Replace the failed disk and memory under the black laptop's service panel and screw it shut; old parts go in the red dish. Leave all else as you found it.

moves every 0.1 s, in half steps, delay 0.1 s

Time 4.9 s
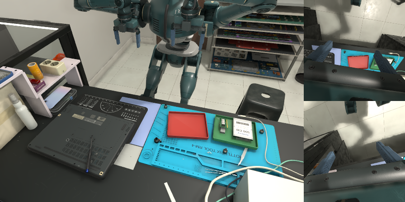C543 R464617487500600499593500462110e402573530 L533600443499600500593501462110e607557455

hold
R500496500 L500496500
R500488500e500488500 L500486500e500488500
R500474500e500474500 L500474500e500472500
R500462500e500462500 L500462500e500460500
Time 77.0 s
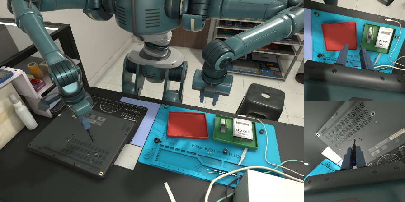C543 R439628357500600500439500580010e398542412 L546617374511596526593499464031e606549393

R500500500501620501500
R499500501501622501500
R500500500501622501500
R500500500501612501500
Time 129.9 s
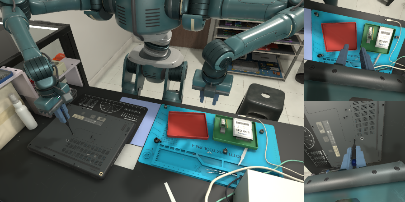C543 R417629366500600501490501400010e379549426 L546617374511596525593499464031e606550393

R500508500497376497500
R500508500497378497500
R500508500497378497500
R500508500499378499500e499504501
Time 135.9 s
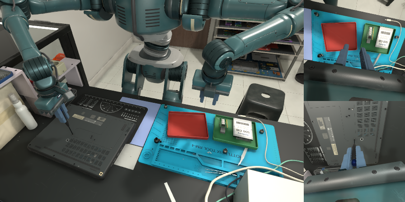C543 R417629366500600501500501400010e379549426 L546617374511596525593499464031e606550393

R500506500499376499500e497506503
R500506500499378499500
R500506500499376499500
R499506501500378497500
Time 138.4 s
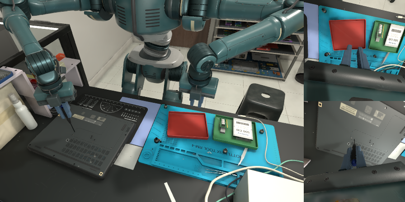C543 R420625368502600496599499513010e376549429 L531622374510597520593498464016e592546380

R538506546483586483500 L389534502491500505500e402496435
R540508545481590479500 L388534501491500505500e394504442
R540510545485590474500 L387534502490500506500
R540510545486588469500 L388534501488500505500
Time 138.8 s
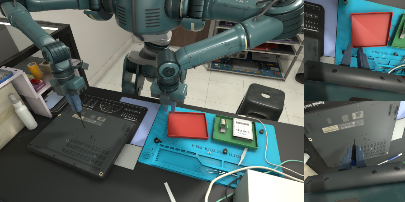C543 R429626377508597479587483454010e370549437 L507630374507599514593498464016e569546367

R540510542488584468500 L389534502490500504500
R537510539489578470500 L389536502490500504500
R527508530493560474500 L391536501490500506500
R517506519494540481500 L398534500490500506500
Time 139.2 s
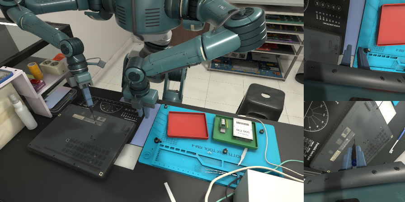C543 R437628386513592464542462418010e367557442 L483637375505600506593497464016e546552362

R508504509496520490500 L419534500493500504500e419522502
R503502503 L445536498494500503500
L472530498
R501498499 L490518498
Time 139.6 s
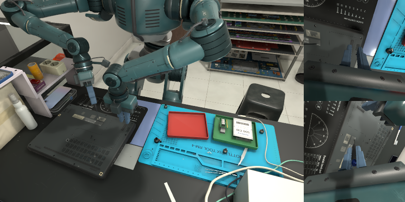C543 R438629387514591460529458414010e366559443 L468645375503600501593498464016e532557362

L499510499
L500504500
hold
hold
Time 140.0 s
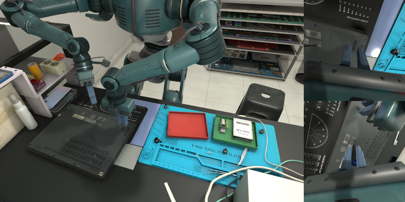C543 R438629387514591460529458414010e366559443 L467647375502600501593498464016e532558363

R500504500500502500500 L501504499
R500508500 L501510499
R500512500 L501516499500502500500
R500516500 L500520500
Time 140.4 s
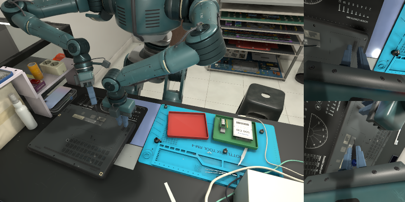C543 R438630387514591460528458414010e366560443 L467648375502600501593498464016e532558363

R500520500501500501500 L500520500500502500500
R500524500 L500516500
R499528499 L500512497
R499530499
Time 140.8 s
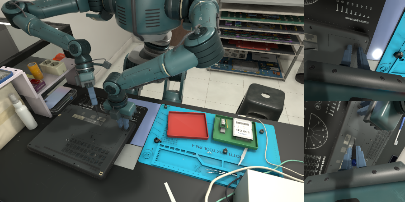C543 R439631388513590459528457414010e367561443 L468652375502600501593498463016e531561363

hold
L500504497500500500484
hold
L500504497
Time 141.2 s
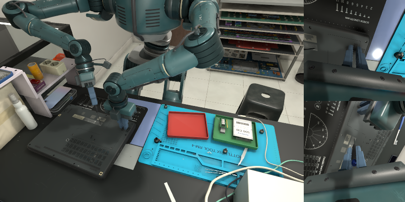C543 R439631388513590458528456415010e366561443 L468652375502600500593498462006e531561363

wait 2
L500502497
L500498497
L500494497
L499488499
L499480499
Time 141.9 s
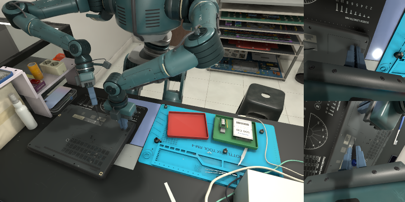C543 R439631388514590458528456415010e366561443 L468652375502600500593498463004e531561363

L499474499
L497472497
L500486497
L499492496
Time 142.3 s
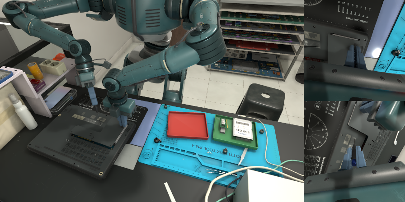C543 R439631388513590458528456415010e366561443 L467647375502600500593498463004e532558363

L499496496
hold
hold
hold
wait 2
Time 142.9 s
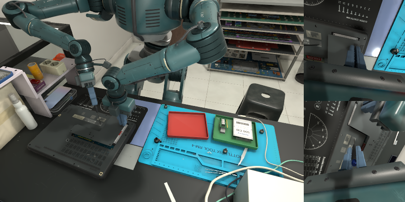C543 R439631388514590458528456415010e366561443 L468646375502600500593498463004e532558362

L499502496
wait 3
R499520499
R499508499 L499502499
R497488500 L502502509
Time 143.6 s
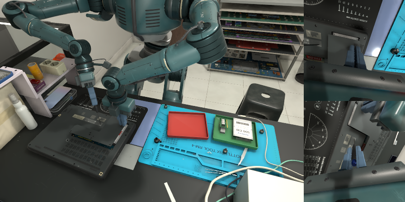C543 R439631387514590458528456415010e366561443 L467646374502600500593498463004e532558362

R497464500e499470499 L506502522
R500444500e499462501 L513500542501500501500
R501444501e498466504 L517502558e501494499
R500460500 L519504569
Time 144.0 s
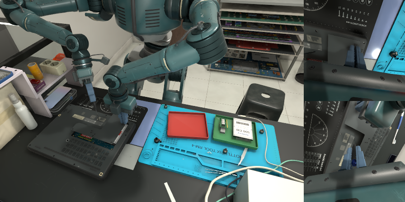C543 R438622387513591461528459413010e366554443 L469646381502600501593499463004e533557362

R499474499 L520504573
R499486499 L521502575
R500496500 L521502575501500501500
L523502574
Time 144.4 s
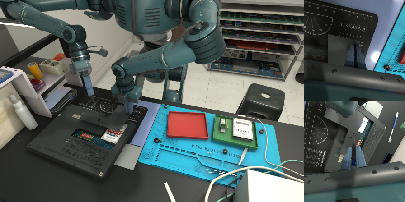C543 R438618387513591461528459413010e366553444 L473647396501600501593499463004e531558363

L523504574
L519510566
L515514556
L511526539
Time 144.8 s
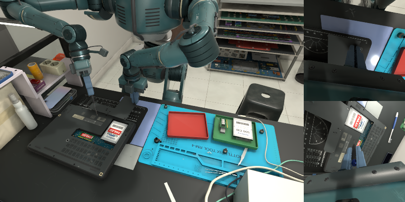C543 R438618387513591461528459413010e366553444 L477648409500600501593500463004e527560363

L505536520
L501538507
L500534500
L501526499e494510503
